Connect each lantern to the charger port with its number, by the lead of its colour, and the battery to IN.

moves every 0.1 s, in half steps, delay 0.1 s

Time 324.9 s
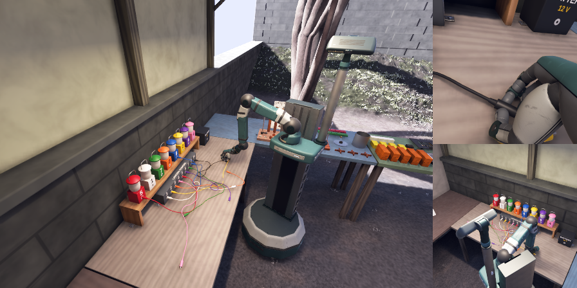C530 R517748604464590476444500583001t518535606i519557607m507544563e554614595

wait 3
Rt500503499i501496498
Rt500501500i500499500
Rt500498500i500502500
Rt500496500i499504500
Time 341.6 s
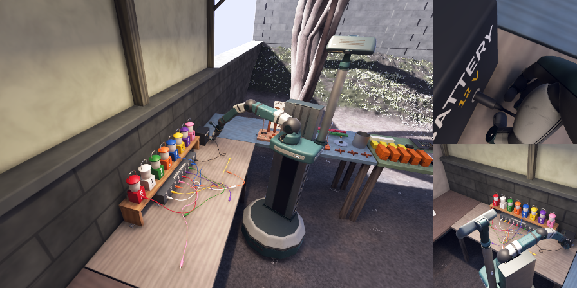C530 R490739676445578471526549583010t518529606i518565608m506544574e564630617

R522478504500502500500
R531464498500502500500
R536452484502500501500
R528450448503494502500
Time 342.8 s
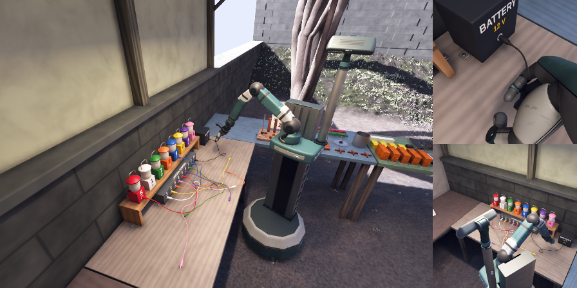C530 R499720629450579465496538592010t518529606i518565608m506544574e568592594

R507490364508468506500
R510492364508468506500
R511494365508466506500
R514498365508466506500
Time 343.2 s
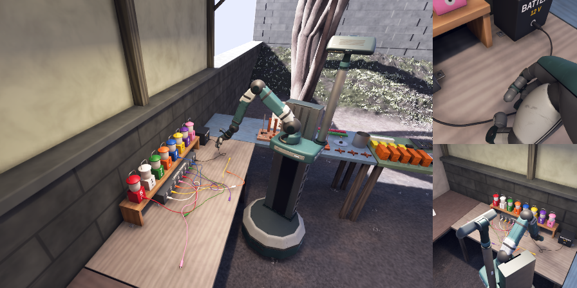C530 R502718601456580459472531591010t518529606i518565608m506544574e567587582

R517500364507464507500
R519504365507464507500
R521506365507462507500
R524508364506462509500
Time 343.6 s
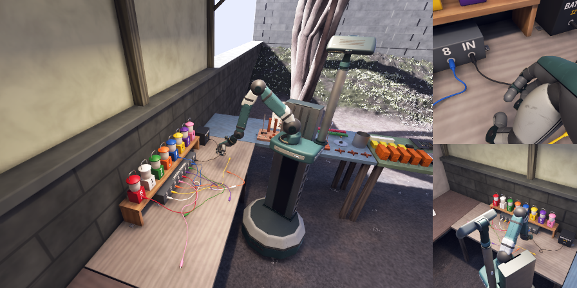C530 R507718573463580453448524582010t518529606i518565608m506544574e564585570

R526512366507460510500
R527516367507460510500
R530518366506460509500
R534522369505460511500
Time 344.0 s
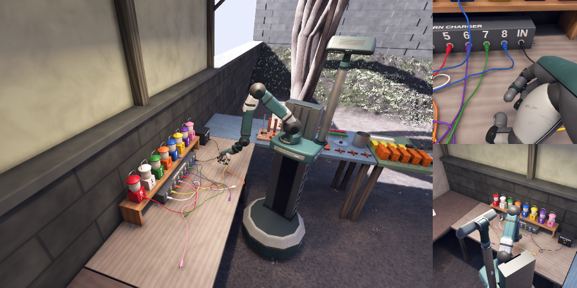C530 R513720546472581448425515564010t518529606i518565608m506544574e561589555

R536526368505460511500
R537530371503458512500
R537534374503460512500
R535542387502464511500
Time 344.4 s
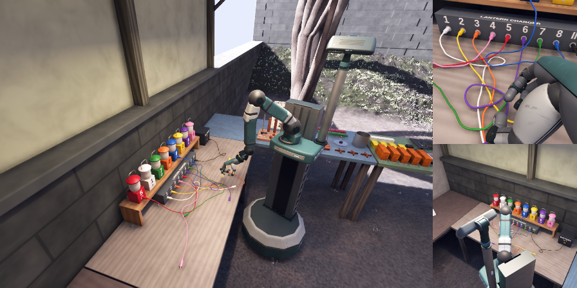C530 R521726520481581445408505540010t518529606i518565608m506544574e558597538

R530548408501472508500
R518546444501482506500
R506538477
R502522494
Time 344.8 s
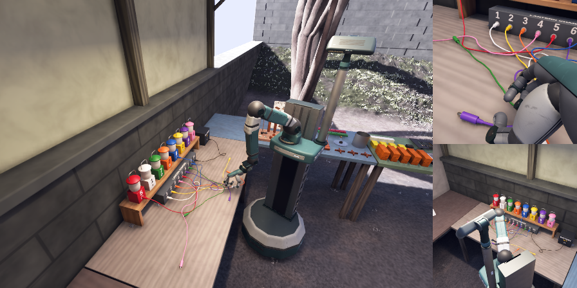C530 R526735504486581443403500523010t518529606i518565608m506544574e555608527

hold
hold
hold
R495506489500498500500
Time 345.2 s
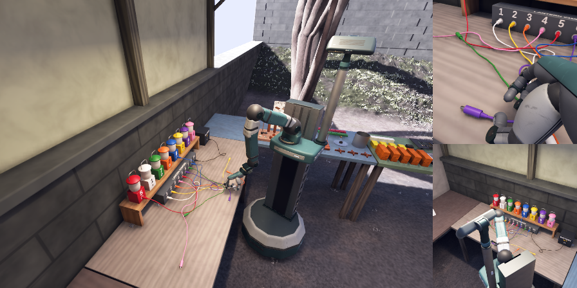C530 R526737504487581443403500523010t518529606i518565608m506544574e555609527

R491512479500496500500
R487522466500494500500
R488530459500492500500
R488536462500494500500
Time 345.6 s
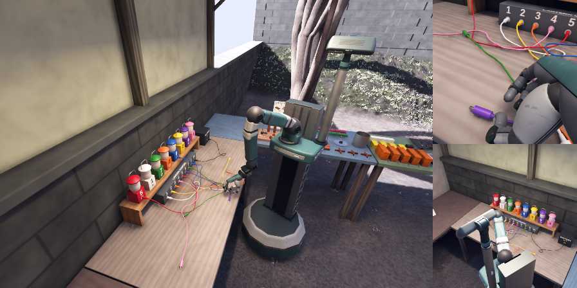C530 R524742497489581442402500518010t518529606i518565608m506544574e555613523

R491534471500496500500
R495528484500498500500
R497520493
R501512498500500500500
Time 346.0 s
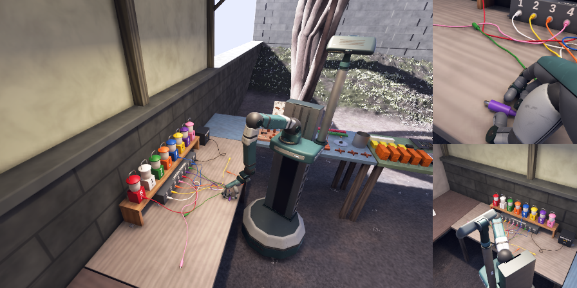C530 R523748493491581442401500516010t518529606i518565608m506544574e554619520

R500506500
hold
Rt499500501
hold
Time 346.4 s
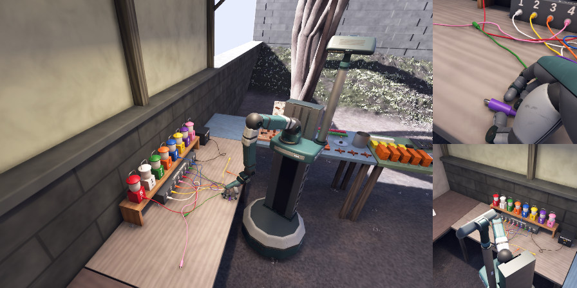C530 R523748493490581442401500516010t518529606i518565607m506544574e554619520

hold
hold
Rt499499501
Rt499504500i500495500
hold
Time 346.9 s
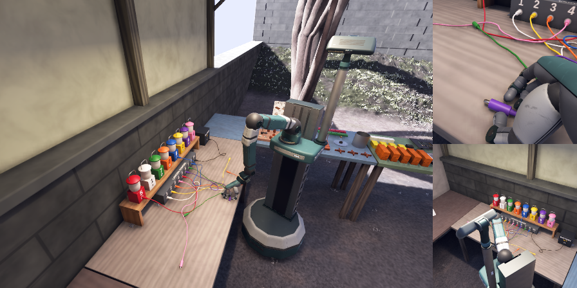C530 R523748493490581442401500516010t518529606i518565608m506544574e554619520

hold
Rt499503500i500495500
Rt499499500
Rt499497500i500496500
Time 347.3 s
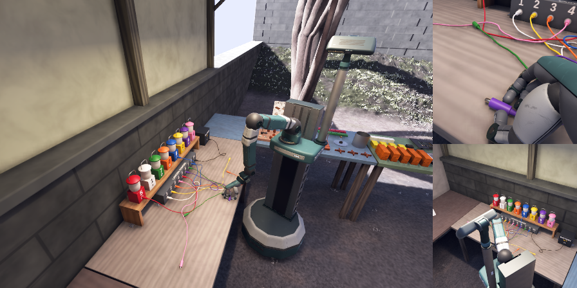C530 R523748493490581442401500516004t518533606i518560607m506544574e554619520

Rt499498500i500500501
Rt500503499i501497499m500500499
Rt500508498i501494497m500500497
Rt501511496i502491495
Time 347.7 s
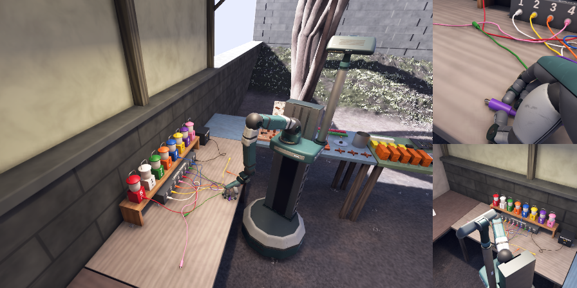C530 R523748493490581442401500516003t518532606i519558607m506544574e554619520

Rt500510496m500500497
R502500501t500511495i501490495m500500497
R500490500i501490495m500500497
R500476500m500500497
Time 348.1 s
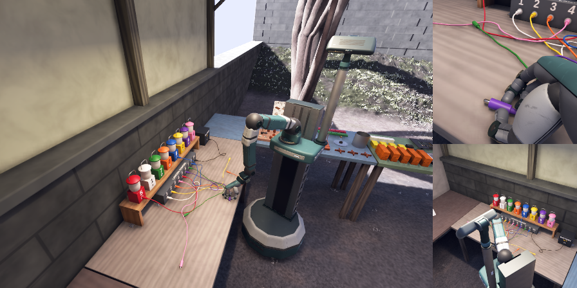C530 R523748493491581442401500516001t518535605i518557607m506544570e554619520

R500454500t501507497i502493496m500500497
R502430501t501503499i501495498m500500497
R494408508500504497500m500500497
R485388521496510495500m500500497
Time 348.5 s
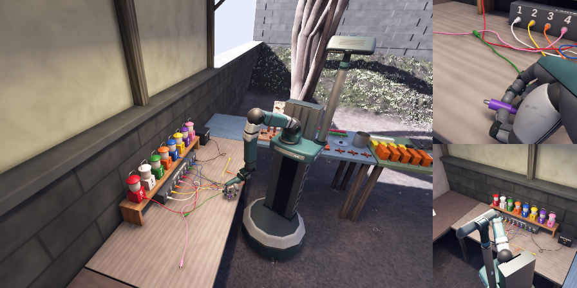C530 R523736494490581442401500517001t518535606i519557608m506544566e559605524

R475378534494518491500t501504498
R466382550494524488500t500504498m500501498
R458392561492530487500t500506497i501493496
R452402574491534486500t500507497i501492495
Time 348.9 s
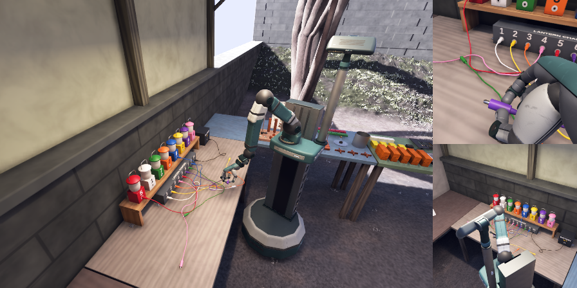C530 R517711502487579440405508531001t518535606i519557608m506545563e572581537

R446412584490538483500t501508497i502491495
R441420591489542482500t501509496i502490494
R438428599486544482500t501510495i502489494
R436436605486546482500
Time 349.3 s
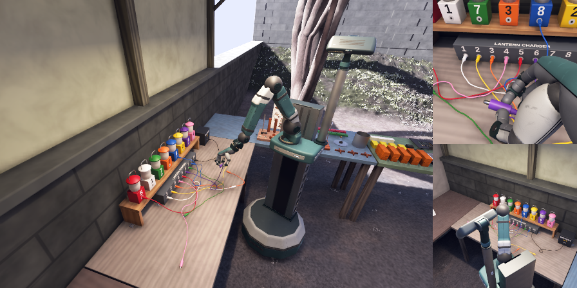C530 R505693519479576438420523555001t517535606i518557608m506545563e584571550

R436448612486548482500t501511495
R435462616485548484500t502511495
R435478621485550484500
R435492623483550485500
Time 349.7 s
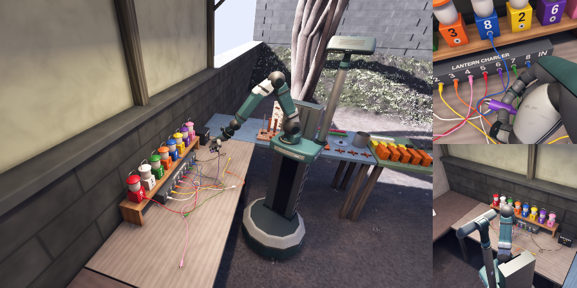C530 R492682542467572439447539575001t517535606i518557608m506545563e585569558

R440506624483548485500
R441522625485548487500
R445536623485546487500
R448550620485546489500
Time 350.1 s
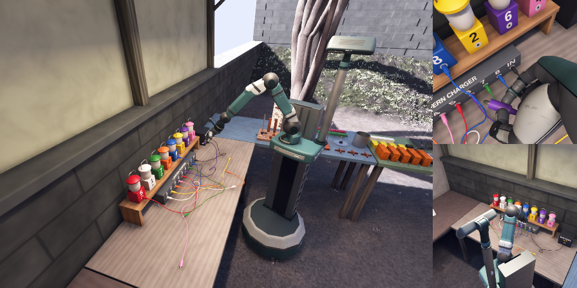C530 R478684567454569444480553582001t518535606i518557608m506545563e575576566

R451562618485544489500
R458570613487540491500
R460580602489536492500
R464586590490532493500
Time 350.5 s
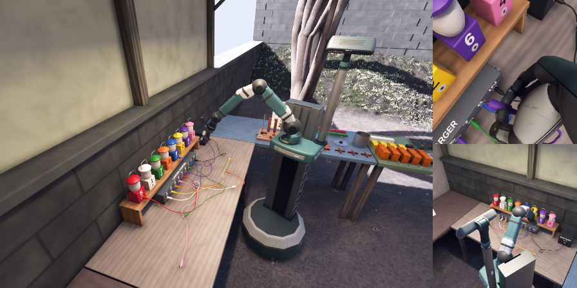C530 R468697590443568453510562578001t518535606i518557608m506545563e562590576

R465576569494522495500
R464552546497512498500
R470528525
R479510512
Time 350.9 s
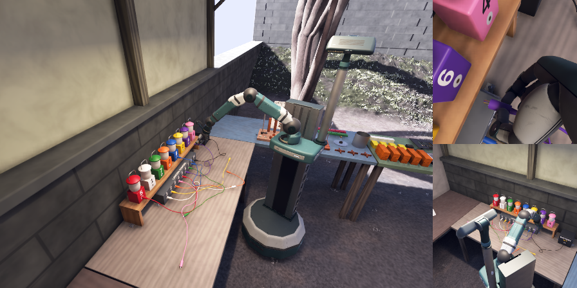C530 R460710603440568458523565573001t518535606i518557608m506545563e554603581

R491502506t501509496i502490494
R496498502t501506498i502493496
Rt500504498i501494497
R500500500
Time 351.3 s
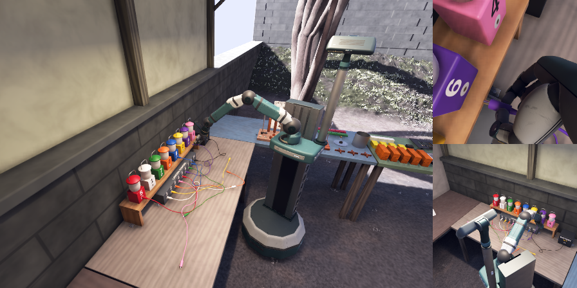C530 R458711604440568458523565573001t518535606i519557608m506545563e553605582

hold
R495500504500502500500t501505498
R485500507499504502500
R477500511499504502500
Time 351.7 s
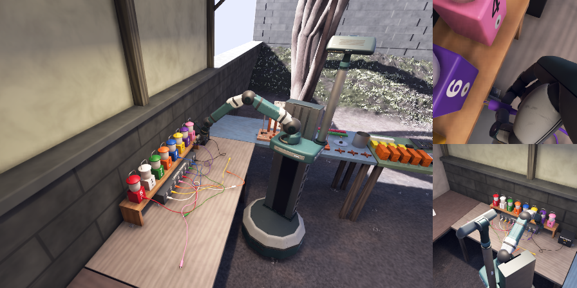C530 R457711604439568459523565572001t517535606i518557608m506545563e553606582

R476500512499504502500
R477498511499504502500
R483500507
R488500503
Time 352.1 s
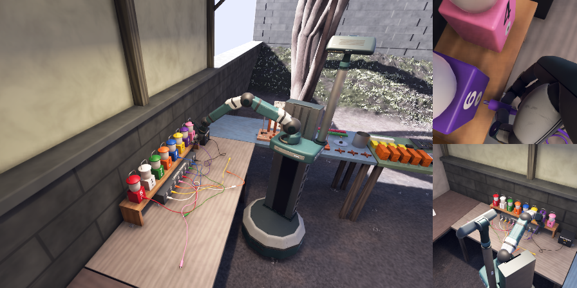C530 R452711607437567460525566571001t517534606i518557608m506545563e551610583

R490500503
R490498503
Rt501507498i501492496
Rt502508497i502491495
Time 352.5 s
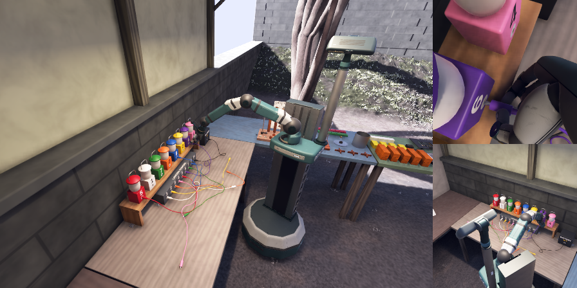C530 R451711607437567460525566571001t517535606i518557608m506545563e550611583

Rt502509496
Rt502510495i502490494
Rt502511494i502489493
hold
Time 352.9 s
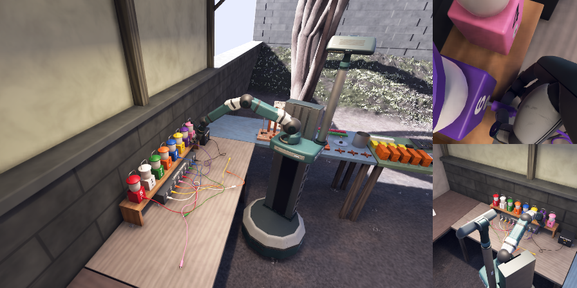C530 R450711607437567460525566571001t517535606i518557608m506545563e550611583

hold
R503504500
R503508500
Rt501510495i502490494
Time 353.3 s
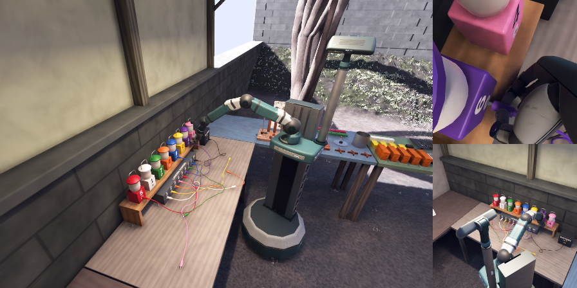C530 R450711607437567460525566571001t518535606i519556608m506545563e550611583

Rt501511495i502490494
R501498498t501512494i502489493
R501492498
R498492499t501510495i502490494
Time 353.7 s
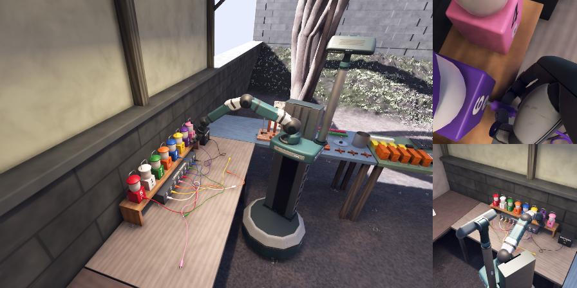C530 R451711607437567460525566571001t517535606i518556608m506545563e551611583

Rt501506497i501494496
R498502499t501505498i501495497
R497506500
hold
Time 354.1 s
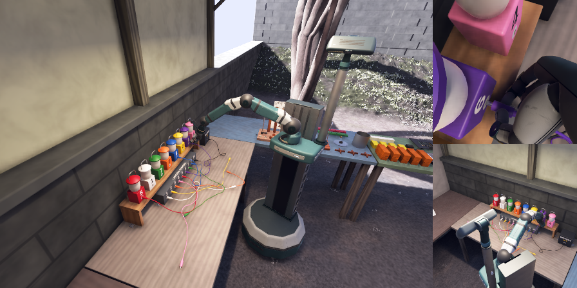C530 R450710607437567460525566571001t517534606i518556608m506545563e550611583

R497502500
Ri501494497
Rt501507497i501493496
R500500500t501509496i502491495
R504500498t501510495i502490494
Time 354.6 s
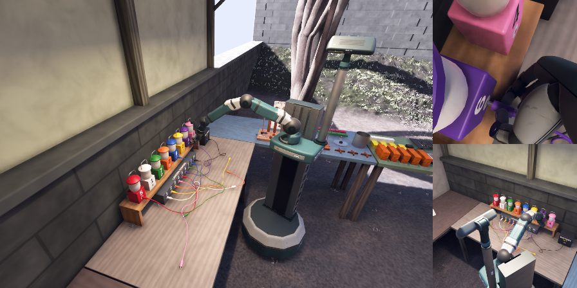C530 R450711607437567460525566571001t517534606i518556608m506545563e550611583

R510500497t501509496i502491495
R512500497t501505498i501495497
R515500496
hold
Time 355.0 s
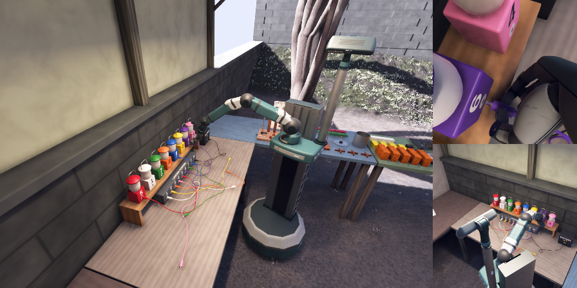C530 R452711607437567460525566571001t518535606i519557608m506545563e551609583

hold
hold
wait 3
R494500501
R492498501
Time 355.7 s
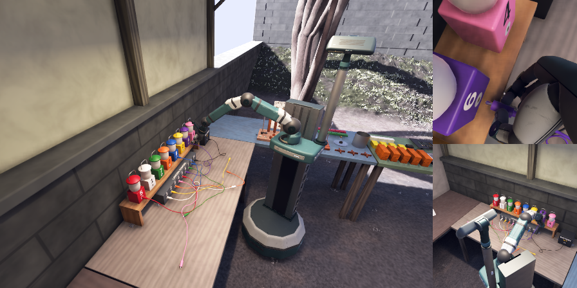C530 R453711606437567460525566571001t518534606i519557608m506545563e551609583

R489498502
R490500503
R489500505
R490500503
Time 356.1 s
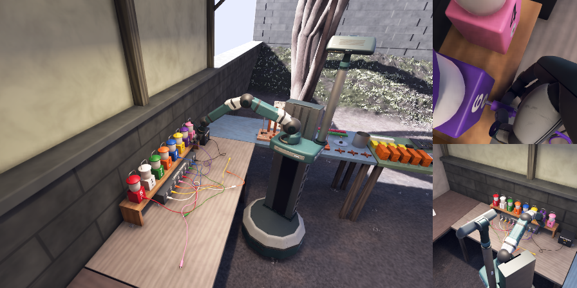C530 R451711607437567460525566571001t518534606i519557608m506545563e550611583

R493500503
R494500501t501506497i501493496
Rt501508497i501492496
Rt502509496i502491495
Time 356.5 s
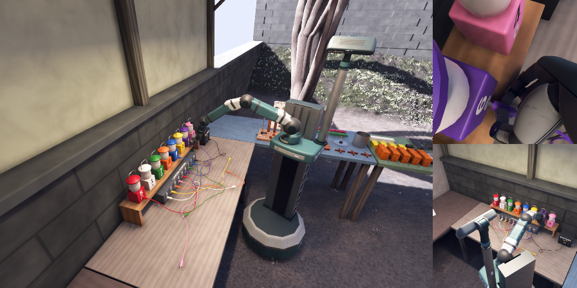C530 R450711607437567460525566571001t517535606i518557608m506545563e550612583

Rt502512494i502488493
R492498501t504520487i505481486m500500501
R486496502t505527481i504475479
R483492500i500475478
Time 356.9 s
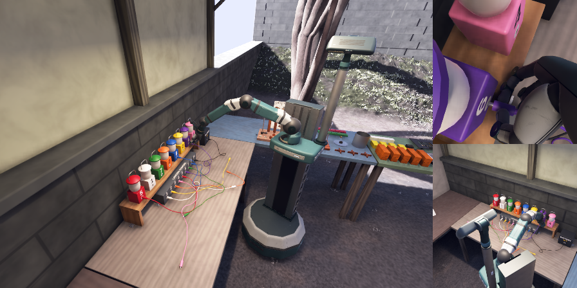C530 R449711608437567460525566571000t515536605i522557609m506545563e550613583

R483494500t507527481i505473477
R480494500t507526482i506473476m500500499
R477492501
Rt507525483
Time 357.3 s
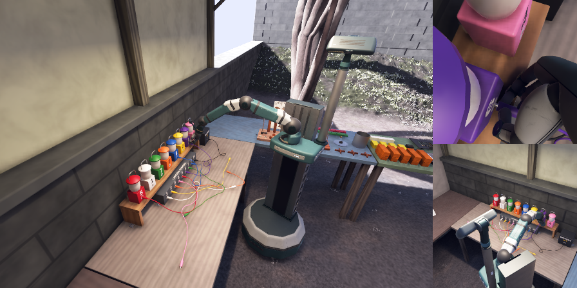C530 R447710608438567460525566571000t515537605i518558610m506545563e549615583

hold
R486496499502498501500
hold
hold
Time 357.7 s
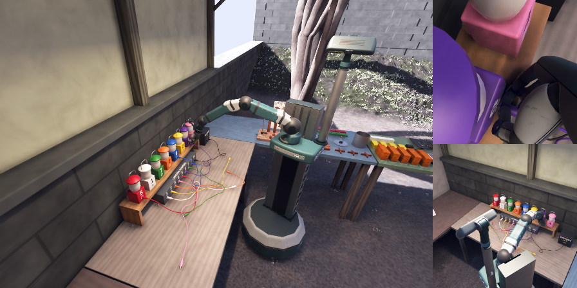C530 R447710608438567460525566571000t517538605i518559610m506545563e549615583

hold
Rt504519488i505477483
R491498499t501507497i501491496
R496498499t500499500i500501500
R501500498500500500500t500497500i500503500
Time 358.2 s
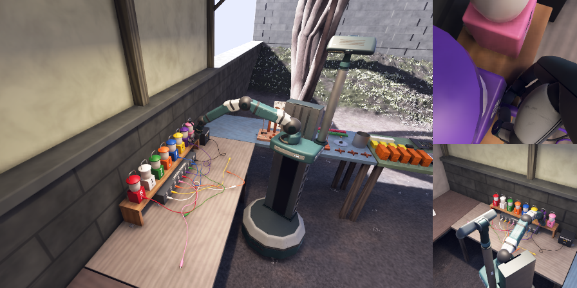C530 R447710608437567460525566571000t516537605i518559610m506545563e549615583

R512502494t500494501i500505500
R523504492500498500500t500490502i499508499m500499505
R529504491502496501500t501494501i499507498m500499506
R530508490502496501500i499506498m500500507
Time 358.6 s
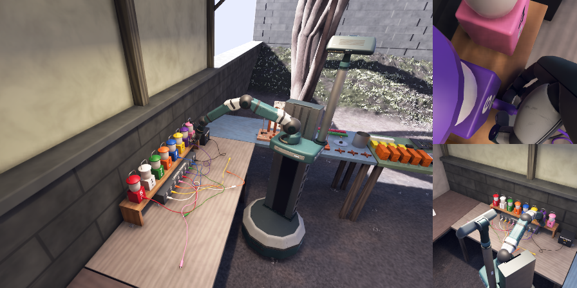C530 R450710607438567460524565572010t516529606i518564608m506544566e550611583

R523508492t501500500i499504499m500500506
R512502494i500499499m500500505
R507500497i500497500m500499504
hold
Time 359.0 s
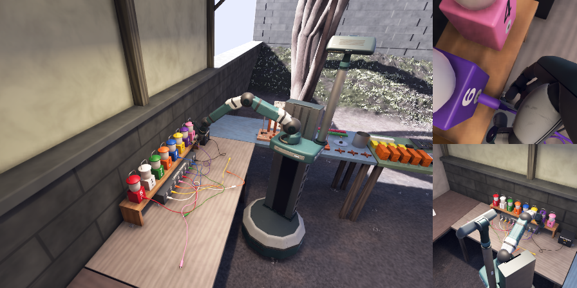C530 R454711605438567459523565572011t517529606i517567607m506544573e552608582

R500500500
hold
Rt500504500i500495500
hold
hold
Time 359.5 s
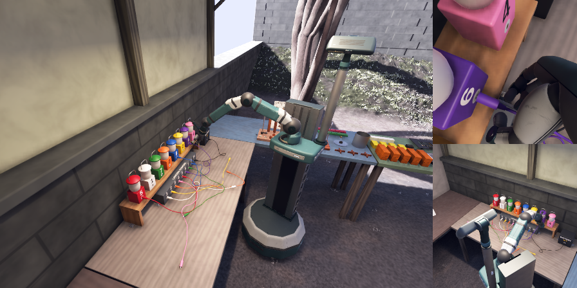C530 R454711605438567459523565572006t517531606i518563608m506543574e552608582

R498500499t500502500i501495500
Ri501495500
R500500500t500502500i501495500
Rt500503500i500495500
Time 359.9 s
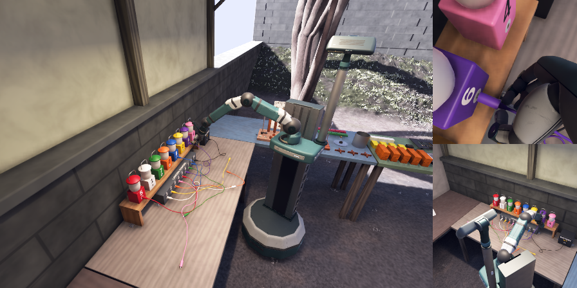C530 R454711605438567459523565572002t517534606i519557608m506543574e552608582

Rt500503500i500495500
Rt500503500i500495500
Rt500503500i500501500
Rt500504497i501494496
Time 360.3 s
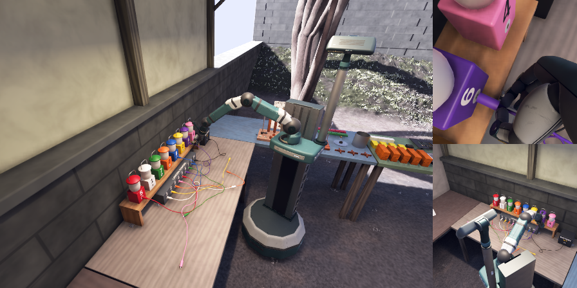C530 R454711605438567459523565572000t517536607i519554609m506543574e552608582

Rt502515490i503484489m500500498
Rt504524482i506476481m500500497
Rt504526480i506475479m500500497
Rt504525482i506476480m500500497
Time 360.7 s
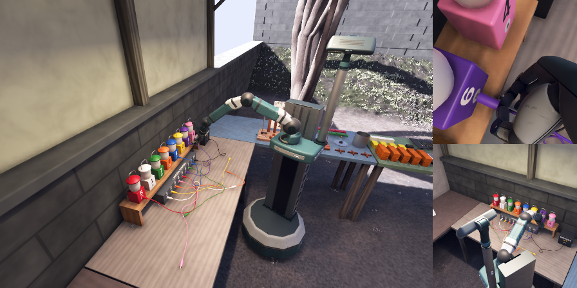C530 R454711605438567459523565572000t518538606i519553608m506543571e552608582

Rt503522485i505479484m500500497
Rt502518488i504482487m500500497
Rt502515491i503485490m500500497
Rt502513492i503486491m500500497
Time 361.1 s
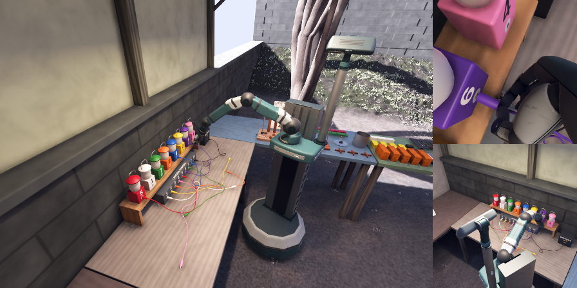C530 R454711605438567459523565572000t518538606i519552608m506543568e551608582

R496498502t502515491i503485490m500500497
Rt503518489i504482488m500500497
R489498505t503520486i505480485
R482498504t503523484i505478482m500501498
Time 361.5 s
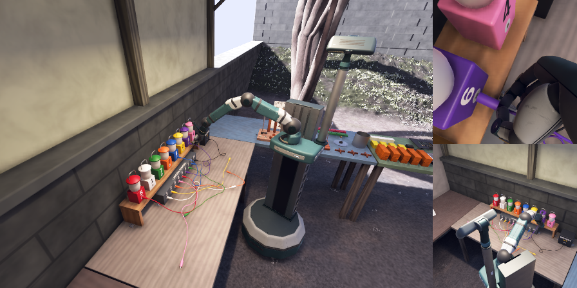C530 R453711605438567459523565572000t517538606i519552608m507543564e551609582

R476496505t504525481i506476479
R475494507t506527479i507475477
R473494507m500501499
hold
